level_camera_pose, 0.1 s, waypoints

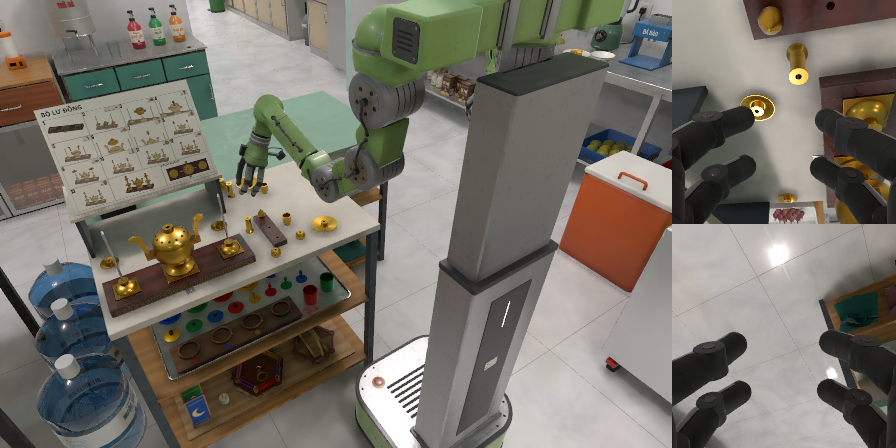R 488 668 1460, -3 97 24, -99 0 -13, 45, tips 18 -31 147, 18 31 147, -18 30 147, -18 -31 147. L -295 741 1163, -36 92 -13, 34 1 -94, 38, tips 18 27 147, 18 -27 146, -18 -27 147, -18 27 147. Base. Camera 901, -2 61 79, 100 3 0
R622667615497597524401500487045t500500500i500500500m500500500r500500500 L426685541464592487534501406038t500500500i500500500m500500500r500500500 B500500500

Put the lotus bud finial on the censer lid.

R622667615497597524401500487046 L435692548466592483545500411038t500499500
